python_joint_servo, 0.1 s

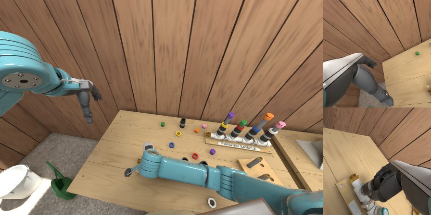R joints 28 9 -68 107 -9 -95 68, 368 9 127, 0 -1 -100, 100 -2 0, 36, tips 16 21 124, 21 73 126, 3 72 125. L joints 79 41 -51 127 59 -110 67, 440 173 439, 0 0 -100, -100 0 0, 96, tips 15 12 123, 21 -106 124, 4 -106 125. Torso joints 398. Base. Camera 122 -14 701, 72 -13 -68, -17 -98 0
right.servo_j([0.480, 0.159, -1.186, 1.876, -0.162, -1.660, 1.191])
right.gripper.move(0.036)
right.move_thumb(0.016, 0.021, 0.124)
right.move_index(0.021, 0.073, 0.126)
right.move_middle(0.003, 0.072, 0.125)
left.servo_j([1.376, 0.723, -0.898, 2.209, 1.028, -1.911, 1.163])
left.gripper.move(0.096)
left.move_thumb(0.015, 0.012, 0.123)
left.move_index(0.021, -0.106, 0.124)
left.move_middle(0.004, -0.106, 0.125)
torso.move(0.398)
base.move(0.000, 0.000, 0.000)

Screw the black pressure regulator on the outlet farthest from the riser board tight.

right.servo_j([0.560, 0.315, -1.218, 1.947, 0.082, -1.394, 0.901])
right.gripper.move(0.043)
right.move_thumb(0.016, 0.018, 0.124)
right.move_index(0.021, 0.075, 0.126)
right.move_middle(0.004, 0.076, 0.125)
